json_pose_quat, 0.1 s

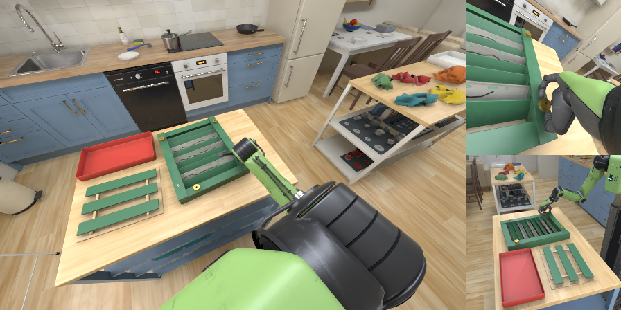R 454 -328 52, 0 0 -100, 75 -66 0, 8, tips 3 31 106, 31 64 108, 6 43 72, -10 41 64. Base. Head -35 52. Camera 112 -44 650, 51 -35 -79, -57 -82 0
{"arm": {"position": [0.454, -0.328, 0.052], "rotation": [0.000, -0.910, -0.414, 0.001], "gripper": 0.008, "thumb": [0.003, 0.031, 0.106], "index": [0.031, 0.064, 0.108], "middle": [0.006, 0.043, 0.072], "ring": [-0.010, 0.041, 0.064]}, "base": [0.000, 0.000, 0.000], "head": [-0.609, 0.906]}

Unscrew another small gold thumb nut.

{"arm": {"position": [0.454, -0.327, 0.052], "rotation": [-0.001, -0.910, -0.414, 0.001], "gripper": 0.014, "thumb": [0.013, 0.027, 0.106], "index": [0.021, 0.069, 0.108], "ring": [-0.010, 0.041, 0.063]}, "head": [-0.608, 0.906]}
